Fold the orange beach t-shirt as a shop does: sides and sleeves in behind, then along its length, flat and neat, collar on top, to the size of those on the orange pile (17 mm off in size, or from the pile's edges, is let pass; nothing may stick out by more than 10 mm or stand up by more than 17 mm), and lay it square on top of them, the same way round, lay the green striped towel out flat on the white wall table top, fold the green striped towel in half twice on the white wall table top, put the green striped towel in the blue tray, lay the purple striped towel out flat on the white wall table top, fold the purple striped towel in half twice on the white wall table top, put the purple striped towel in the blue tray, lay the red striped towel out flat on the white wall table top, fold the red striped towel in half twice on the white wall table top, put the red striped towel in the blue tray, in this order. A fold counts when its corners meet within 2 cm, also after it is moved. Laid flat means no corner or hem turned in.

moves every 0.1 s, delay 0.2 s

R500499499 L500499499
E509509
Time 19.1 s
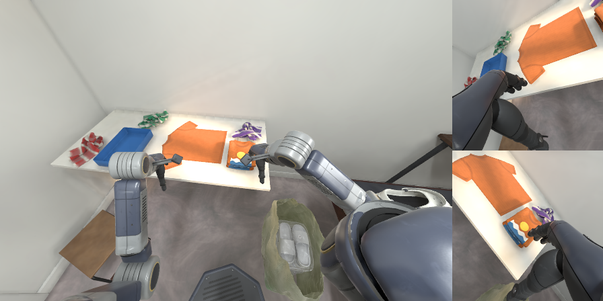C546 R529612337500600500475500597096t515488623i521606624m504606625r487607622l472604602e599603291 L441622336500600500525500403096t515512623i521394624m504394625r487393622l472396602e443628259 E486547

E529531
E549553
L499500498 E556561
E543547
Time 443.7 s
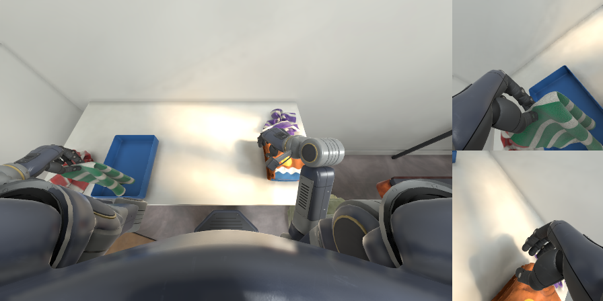C562 R538625320496600508458491590030t515524624i521569626m504569626r487570621l473572609e554629239 L376616302499598517502517402003t516466625i522448626m509448627r487453622l472452609e426624263 E500562

hold
hold
hold
hold
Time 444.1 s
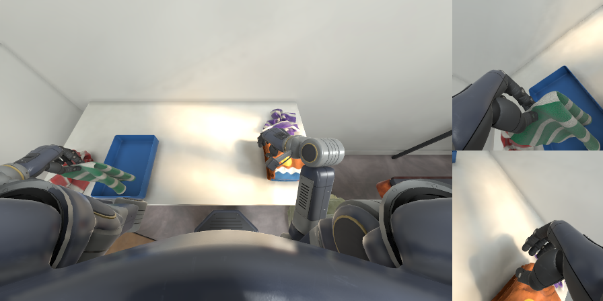C562 R538625320496600508458491590030t515524624i521569626m504569626r487570621l473572609e554629239 L377616302499598517502517402003t516466625i522448626m509448627r487453622l472452609e426624263 E500562

hold
hold
hold
hold
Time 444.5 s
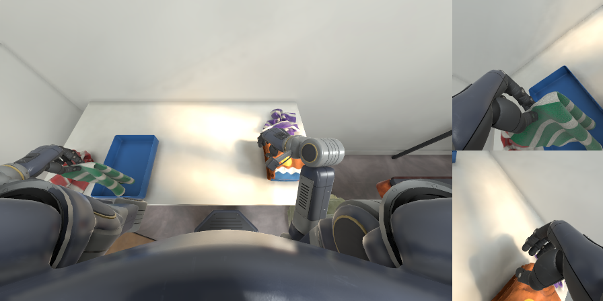C562 R538625320496600508458491590030t515524624i521569626m504569626r487570621l473572609e554629239 L377616302499598517502517402003t516466625i522448626m509448627r487453622l472452609e426624263 E500562

hold
hold
hold
hold
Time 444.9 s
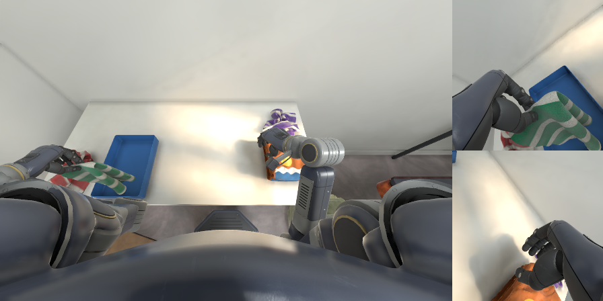C562 R538625320496600508458491590030t515524624i521569626m504569626r487570621l473572609e554629239 L377616302499598517502517402003t516466625i522448626m509448627r487453622l472452609e426624263 E500562

hold
hold
hold
hold
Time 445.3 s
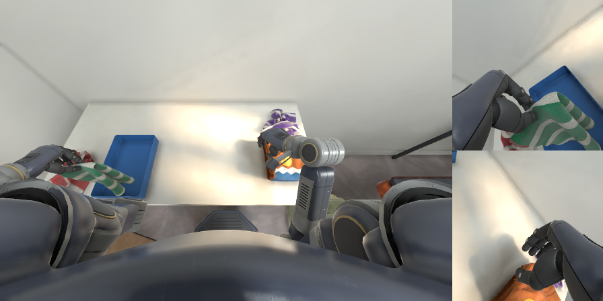C562 R538625320496600508458491590030t515524624i521569626m504569626r487570621l473572609e554629239 L377616302499598517502517402003t516466625i522448626m509448627r487453622l472452609e426624263 E500562

hold
hold
hold
hold
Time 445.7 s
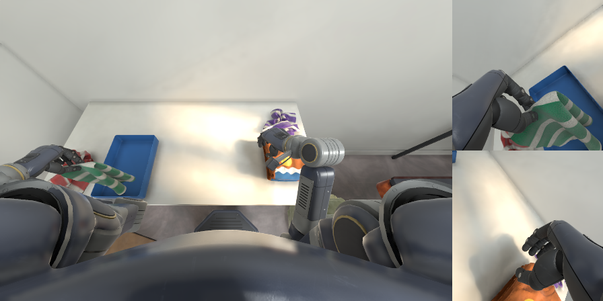C562 R538625320496600508458491590030t515524624i521569626m504569626r487570621l473572609e554629239 L377616302499598517502517402003t516466625i522448626m509448627r487453622l472452609e426624263 E500562

hold
hold
hold
hold
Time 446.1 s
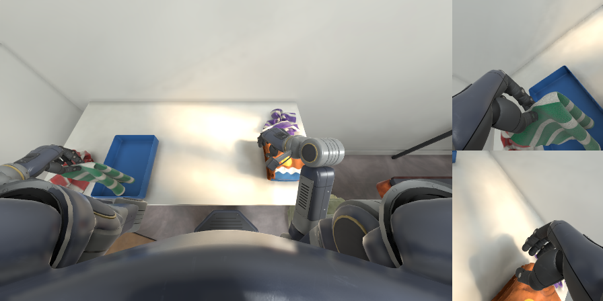C562 R538625320496600508458491590030t515524624i521569626m504569626r487570621l473572609e554629239 L377616302499598517502517402003t516466625i522448626m509448627r487453622l472452609e426624263 E500562

hold
hold
hold
hold
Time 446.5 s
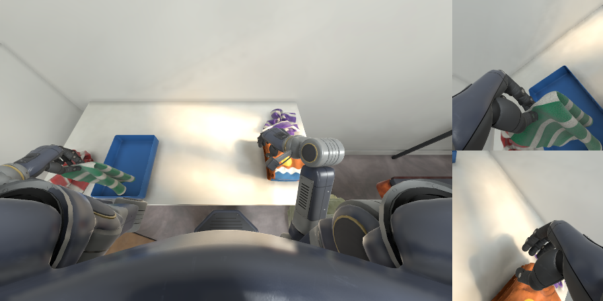C562 R538625320496600508458491590030t515524624i521569626m504569626r487570621l473572609e554629239 L377616302499598517502517402003t516466625i522448626m509448627r487453622l472452609e426624263 E500562

hold
hold
hold
hold
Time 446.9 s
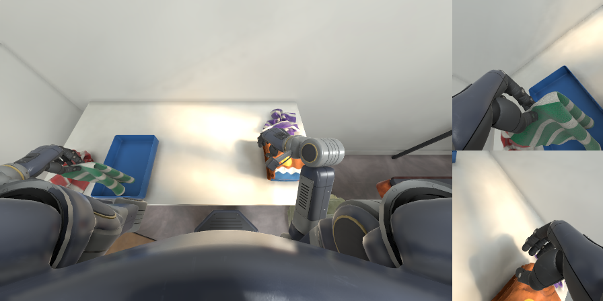C562 R538625320496600508458491590030t515524624i521569626m504569626r487570621l473572609e554629239 L377616302499598517502517402003t516466625i522448626m509448627r487453622l472452609e426624263 E500562

hold
hold
hold
hold
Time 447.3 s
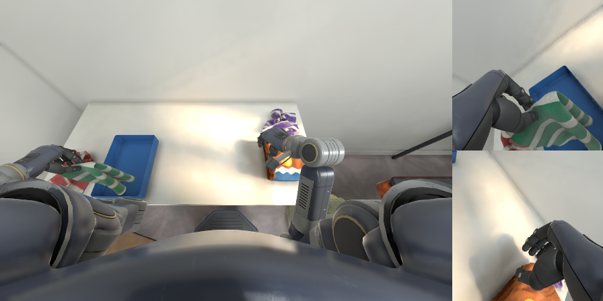C562 R538625320496600508458491590030t515524624i521569626m504569626r487570621l473572609e554629239 L377616302499598517502517402003t516466625i522448626m509448627r487453622l472452609e426624263 E500562

hold
hold
hold
hold
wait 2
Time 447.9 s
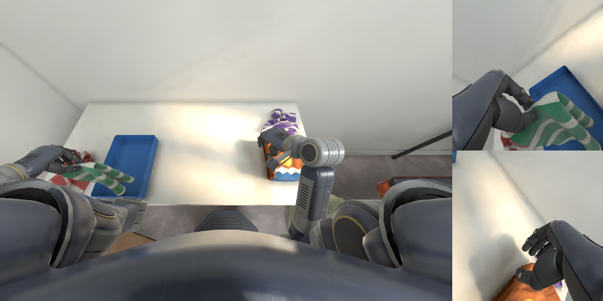C562 R538625320496600508458491590030t515524624i521569626m504569626r487570621l473572609e554629239 L377616302499598517502517402003t516466625i522448626m509448627r487453622l472452609e426624263 E500562

hold
hold
L499500504
L496501508500500500500
L495504511499500500500
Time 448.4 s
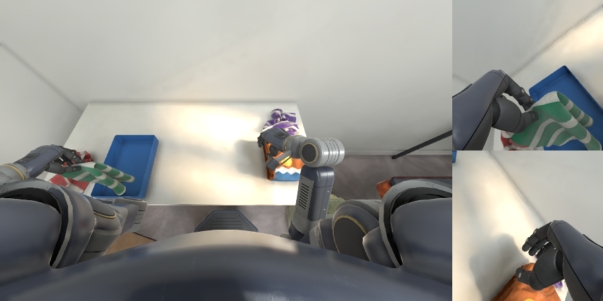C562 R538625320496600508458491590030t515524624i521569626m504569626r487570621l473572609e554629239 L376616302499598517502517402003t516466625i522448626m509448627r487453622l472452609e426624263 E500562

L495507511499500500500
L497512506499500500500
L500517500499500500500
L502519494498500500500
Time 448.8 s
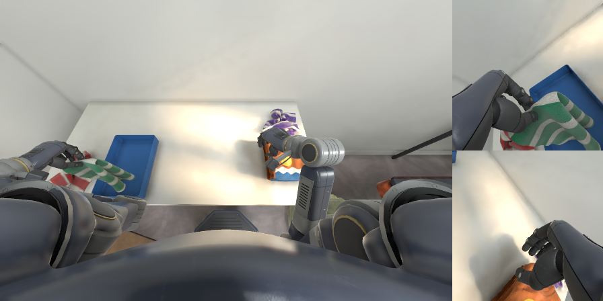C562 R538625320496600508458491590030t515524624i521569626m504569626r487570621l473572609e554629239 L374619307500599516502516401003t516466625i522448626m509448627r487453622l472452609e425624264 E500562

L501517490
L501514484498500501500
L501511480498499501500
L501508489497500500500
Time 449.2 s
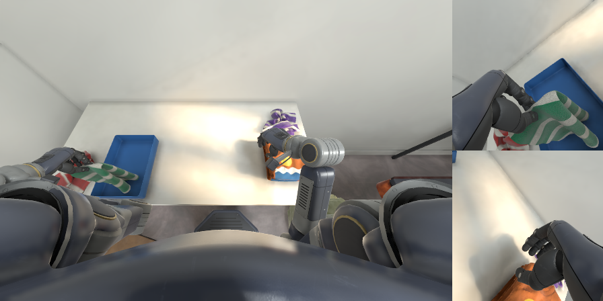C562 R538625320496600508458491590030t515524624i521569626m504569626r487570621l473572609e554629239 L374627304500599513501513401003t516466625i522448626m509448627r487453622l472452609e429626262 E500562

L501506502496500500500
L501505515496500500500
L501505522495500500500
L501506523495500500500
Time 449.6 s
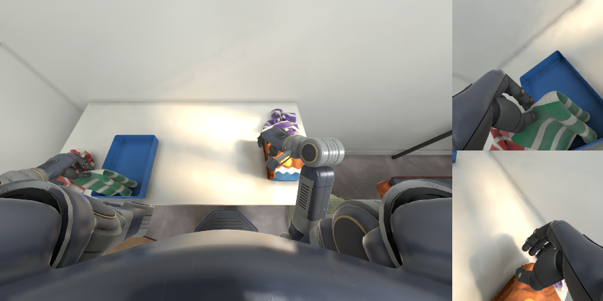C562 R538625320496600508458491590030t515524624i521569626m504569626r487570621l473572609e554629239 L374631302500600508502508400003t516466625i522448626m509448627r487453622l472452609e431626260 E500562

L501507521495500500500
L501508519496500500500
L501509519496500500500
L502510518495500500500
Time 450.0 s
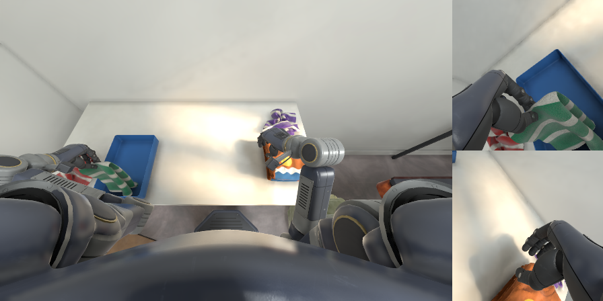C562 R538625320496600508458491590030t515524624i521569626m504569626r487570621l473572609e554629239 L374634311500600500502500400003t516466625i522448626m508448627r487453622l472452609e430626263 E500562

L502511517495500500500
L502513517496500501500
L501514516496500501500
L501514515495500500500
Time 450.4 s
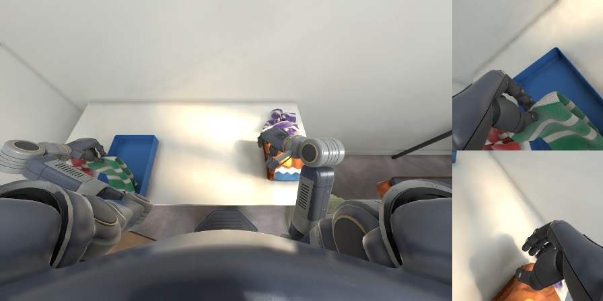C562 R538625320496600508458491590030t515524624i521569626m504569626r487570621l473572609e554629239 L374640319501600493501493400003t516467625i522448626m508448627r487453622l472452609e429625265 E500562

L501514515495499500500
L501515515496500500500
L501515514496500500500
L501515513496500500500
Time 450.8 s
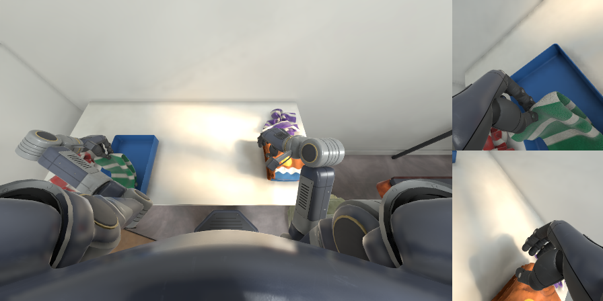C562 R538625320496600508458491590030t515524624i521569626m504569626r487570621l473572609e554629238 L375646326501599485502485401003t516467625i522449626m508448627r487453622l472452609e428624268 E500562

L501515513496500501500
L501515512497500501500
L502514510497500500500
L501510507
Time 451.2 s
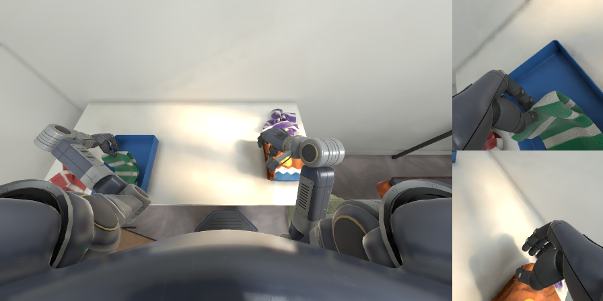C562 R538625320496600508458491590030t515524624i521569626m504569626r487570621l473572609e554629238 L375654332500598479502479402003t516467625i521449626m508448627r487453622l472452609e427622271 E500562

L501506505499500500500
L501503502
hold
L501499499
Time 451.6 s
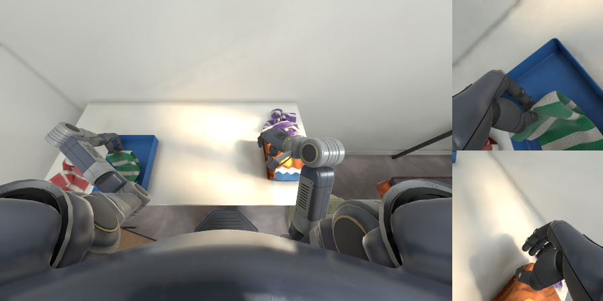C562 R538625320496600508458491590030t515524624i521569626m504569626r487570621l473572609e554629238 L375658335501597476502476403003t516467625i521449626m508448626r487453622l472452609e426622272 E500562

hold
hold
hold
L501502501499500501500
L501505503498500500500
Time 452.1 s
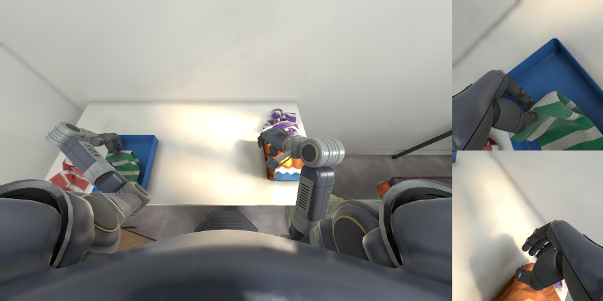C562 R538625320496600508458491590030t515524624i521569626m504569626r487570621l473572609e554629238 L375658335501597476502476403003t516467625i521449626m508448626r487453622l472452609e426622272 E500562

L502509506498501500500
L502511507497501500500
L502514508497501500500
L502515509497501500500
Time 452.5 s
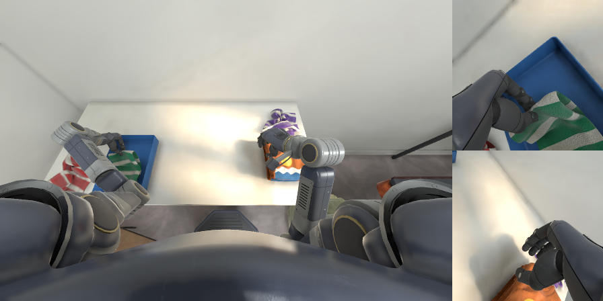C562 R538625320496600508458491590030t515524624i521569626m504569626r487570621l473572609e554629238 L375661337500596473501473404003t516467625i521449626m508448626r487453622l472452609e426621274 E500562

L502516509497500501500
L502515510497500501500
L503516510497500500500
L503516509497500500500
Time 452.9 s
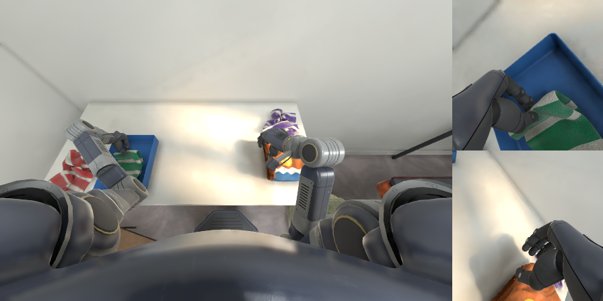C562 R538625320496600508458491590030t515524624i521569626m504569626r487570621l473572609e554629238 L376668342500595469500469405003t516467625i521449626m508449626r487453622l472452609e424619276 E500562

L502514508497500500500
L502512507497500500500
L502509505
L502506503
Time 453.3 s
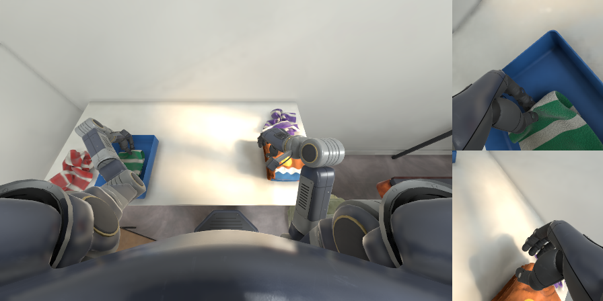C562 R538625320496600508458491590030t515524624i521569626m504569626r487570621l473572609e554629238 L376675346501593464500464407003t516467625i521449626m508449626r487453622l472452609e422617280 E500562

L502503501500500501500
hold
hold
hold
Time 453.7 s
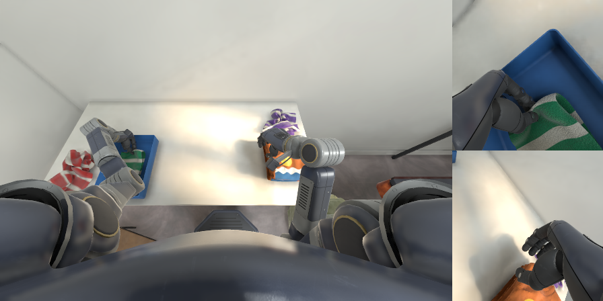C562 R538625320496600508458491590030t515524624i521569626m504569626r487570621l473572609e554629238 L377678347500593463500463407003t516467625i521449626m508449626r487453622l472452609e422615282 E500562

Lt504462482i497520490m497511494r500498500l500497500
L500499500t501481492i499504497m496499497r500492500l498489501
Lt500504499i499485500m496484500r500478500l499478501
L501499500t499513500i499480500m498484500r499477500l500479500
Lt500516500i499481498m499484499r500484500
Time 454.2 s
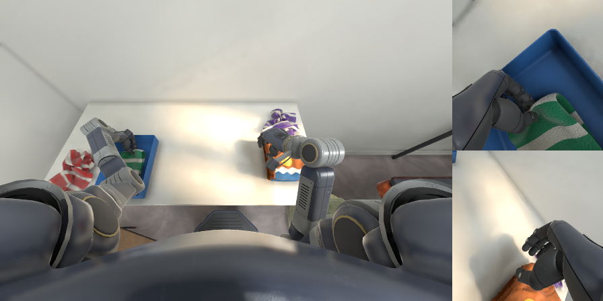C562 R538625320496600508458491590030t515524624i521569626m504569626r487570621l473572609e554629238 L377678347500593463500463407006t515466624i522446626m506445626r487447622l471444610e422615282 E500562

Li500489499m500490499r500493499l502493499
Lt500504500i500497500m500495500
Lt500499500m500499500
L500499500l500499500
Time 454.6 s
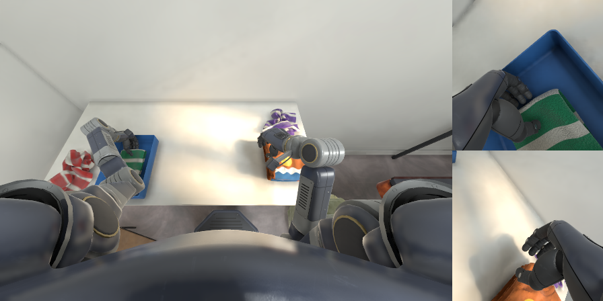C562 R538625320496600508458491590030t515524624i521569626m504569626r487570621l473572609e554629238 L377678347500593463500463407040t515481624i521425625m504426625r487427622l472426609e422615282 E500562

L500498501501500500500t500499500i500501500
L501497502503500500500
L501497503504500500500
L501496503505500500500
L501494502505500500500
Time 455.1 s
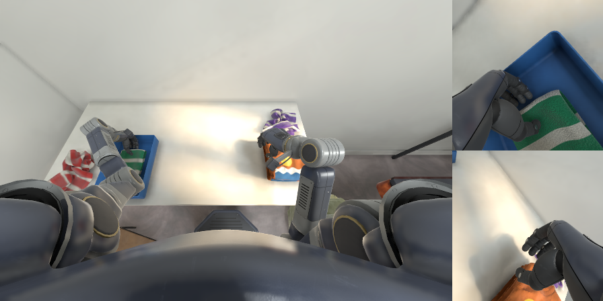C562 R538625320496600508458491590030t515524624i521569626m504569626r487570621l473572609e554629238 L377678348500593464500464407038t515480624i521427625m504426625r487427621l473424609e422615282 E500562

L501492501505500500500
L500489501504500500500
L500487500504500500500
L501484499505500500500
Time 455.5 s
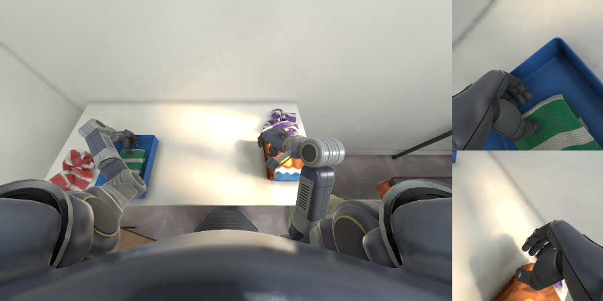C562 R538625320496600508458491590030t515524624i521569626m504569626r487570621l473572609e554629238 L377676350500596471500471404038t515480624i521427625m504427625r487427621l473424609e423617281 E500562

L501481498505500500500
L501477496504500500500
L501480496503500500500
L500490497
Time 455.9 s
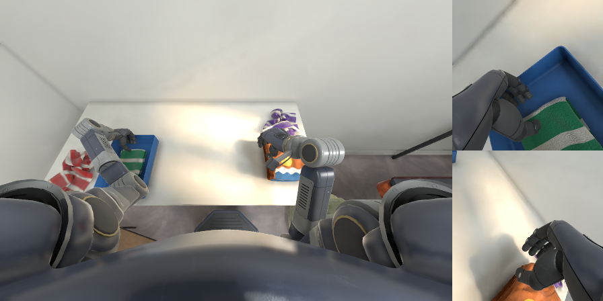C562 R538625320496600508458491590030t515524624i521569626m504569626r487570621l473572609e554629238 L377669350500598478500478402038t515480624i521427625m504427625r487427621l473424609e424618279 E500562

hold
hold
L501499500
L501495497501500500500
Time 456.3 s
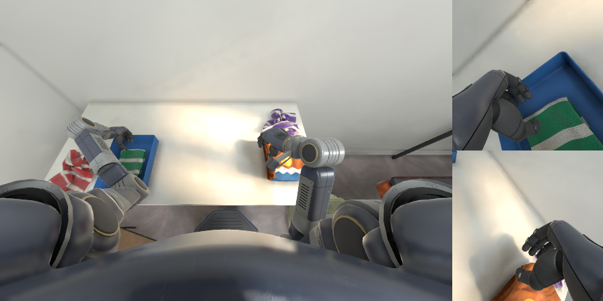C562 R538625320496600508458491590030t515524624i521569626m504569626r487570621l473572609e554629238 L377664350500598481500481402038t515480624i521427625m504427625r487427621l473424609e425619278 E500562

L501489492503500500500
L501483486505500500500
L501477481508500500500
L502476475509500500500
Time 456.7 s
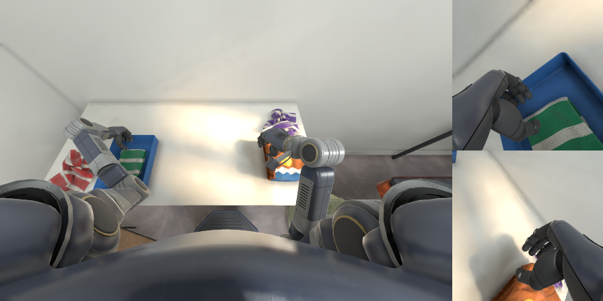C562 R538625320496600508458491590030t515524624i521569626m504569626r487570621l473572609e554629238 L377662348500598483500483402038t515480624i521427625m504427625r487427621l473424609e426620276 E500562

L502480469509500500500
L502486466510500499500
L502491464510500499500
L504495462509500500500
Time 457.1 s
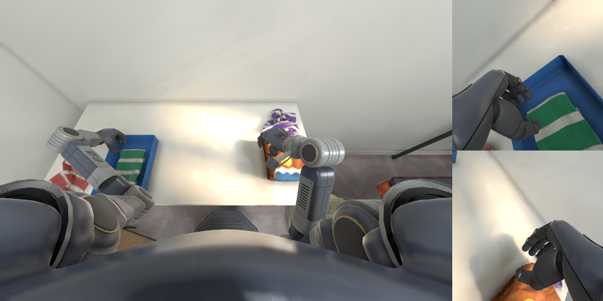C562 R538625320496600508458491590030t515524624i521569626m504569626r487570621l473572609e554629238 L377653339499600495500495400038t515480624i521427625m504427625r487427621l473424609e430624269 E500562

L506496460509500500500
L506497460508500500500
L505498462507501500500
L505499467506501499500
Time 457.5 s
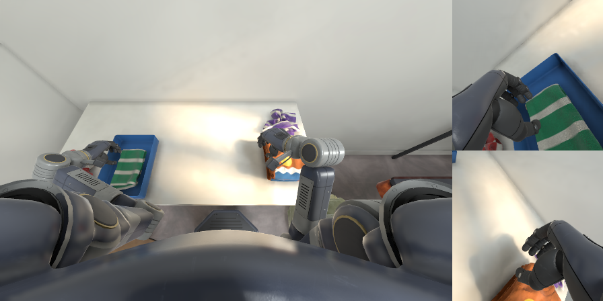C562 R538625320496600508458491590030t515524624i521569626m504569626r487570621l473572609e554629239 L379650323500599511500511401038t515480624i521427625m504427625r487427621l473424609e439628258 E500562

L504499475505500499500
L503500484
L502500493501500500500
hold
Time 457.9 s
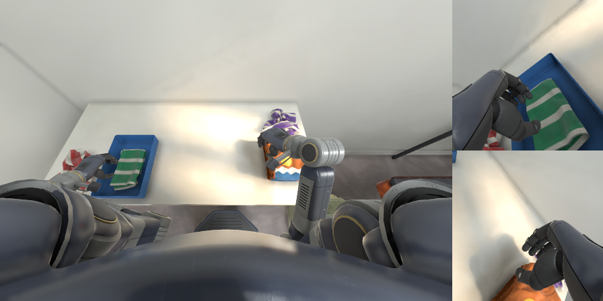C562 R538625320496600508458491590030t515524624i521569626m504569626r487570621l473572609e554629239 L380650310500598520500520402038t515480624i521427625m504427625r487427621l473424609e445629253 E500562

L500499499
hold
L500499503498500500500t500497500i500502500r501502500l500502500
L499500510496500500500t501487498i500507499m500503500
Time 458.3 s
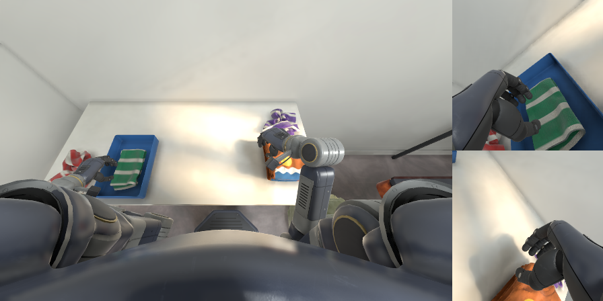C562 R538625320496600508458491590030t515524624i521569626m504569626r487570621l473572609e554629239 L381650308500598521500521402038t515480624i521427625m504427625r487427621l473424609e446629252 E500562

L499500519493500500500t500496499i500502499m500501500
L498501527490500500500t501488497i500507498m500504499
L497503533487500500500t499506501i500497500m500500501
L497504537486500500500i500497501
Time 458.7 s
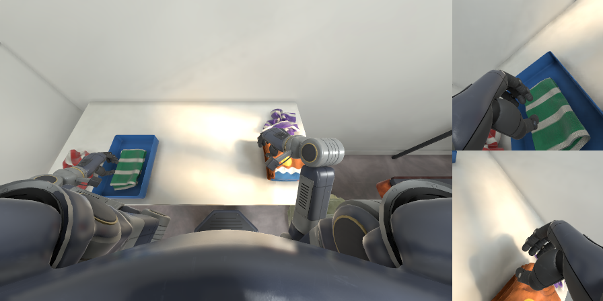C562 R538625320496600508458491590030t515524624i521569626m504569626r487570621l473572609e554629239 L380650314500599513500513401027t516472623i521431624m504428625r488428621l473426609e443629254 E500562

L497505538486500501500m500499501
L497507536486500501500
L498510534486500501500
L499514533487500500500
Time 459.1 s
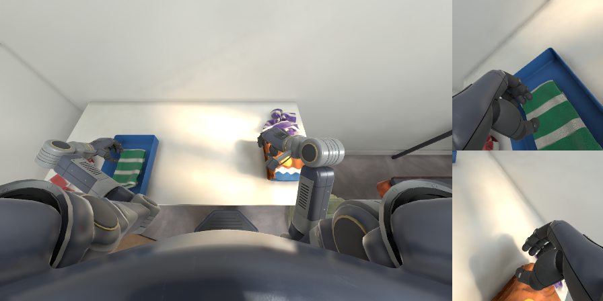C562 R538625320496600508458491590030t515524624i521569626m504569626r487570621l473572609e554629239 L379653329500600491500491400033t515477624i521429625m504428626r488428621l473426609e434626264 E500562

L499518530488500500500
L499521527489500501500
L500520521491500501500
L500516515494500500500
